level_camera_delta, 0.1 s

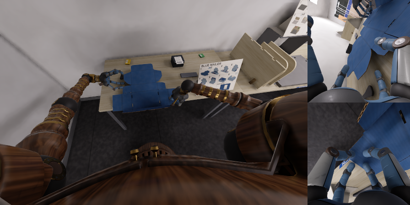R 202 786 484, -4 96 26, -14 -26 95, 39, tips 0 -28 177, 31 -1 179, 0 31 179, -31 0 179. L -293 704 637, 99 14 8, 3 34 -94, 112, tips 0 72 179, 140 0 161, 0 -59 179, -97 0 179. Base. Camera 810, 0 87 49, 100 0 0

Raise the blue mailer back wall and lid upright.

R500504501501500500507t500494503i500501500m500500500r500501500 L501500500500500500501t500501500i500500500m500499501r500500500 B500500500
